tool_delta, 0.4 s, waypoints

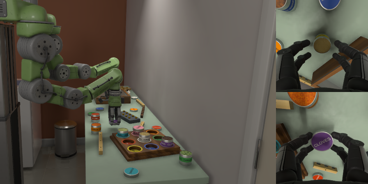R -113 463 1363, 0 100 0, -25 0 97, 43, tips 19 -29 146, 18 30 146, -18 30 146, -18 -30 146. L -169 443 1831, -1 100 0, -85 0 53, 58, tips 19 37 146, 18 -37 146, -18 -37 146, -18 37 146. Base. Camera 515, 1 21 98, 100 -4 0

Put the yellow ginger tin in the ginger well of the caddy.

R455433465500501497482t500509498i500487497m500487497r500513497 L500500500500500500501t500500500i500500500m500500500r500501500 B500500500
